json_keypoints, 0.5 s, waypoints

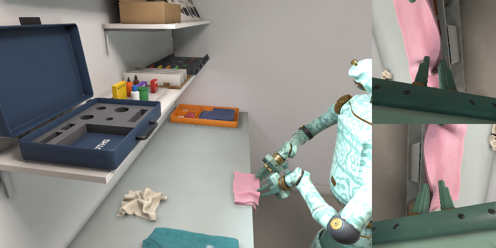R 471 -94 827, 66 34 -67, 61 29 74, 19. L 465 31 823, 67 -29 -68, -59 35 -73, 19. Base. Camera 611 1116 1606, 19 -91 -38, -98 -20 0
{"right": {"points": [391.9, -134.2, 907.9, 459.3, -99.3, 813.0, 482.8, -88.1, 841.8]}, "left": {"points": [384.0, 65.4, 904.7, 453.4, 37.5, 808.9, 476.1, 23.9, 837.0]}, "base": [0.0, 0.0, 0.000]}

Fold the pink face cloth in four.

{"right": {"points": [367.9, -144.7, 926.0, 431.0, -109.5, 827.6, 460.9, -101.3, 859.9]}, "left": {"points": [360.8, 78.3, 923.8, 424.7, 49.6, 823.8, 454.4, 39.9, 855.5]}, "base": [-0.2, 0.0, 0.000]}
